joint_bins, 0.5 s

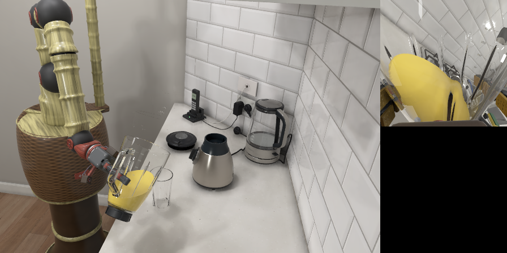R joints 7 -14 83 89 -24 -60 -40, 662 21 196, 96 23 -17, 28 -61 74, 122. Torso joints 335. Camera 1324 -315 763, -71 55 -45, 60 80 4

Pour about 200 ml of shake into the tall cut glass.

129 138 136 118 134 119 110 216 128
